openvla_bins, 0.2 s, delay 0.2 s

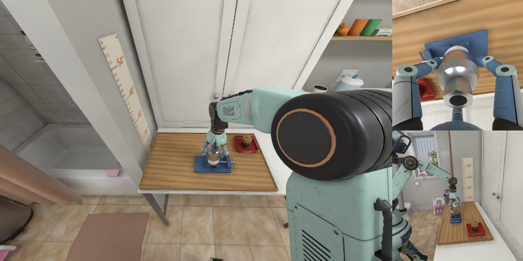R 92 107 668, 0 72 69, -73 -47 49, 69, tips 0 -42 146, 38 21 146, -37 20 146. Base. Camera 1533, 0 -73 -69

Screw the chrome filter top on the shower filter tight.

127 128 128 128 187 185 98 128 128 128 128 128 128 128 128 128 128 128 128
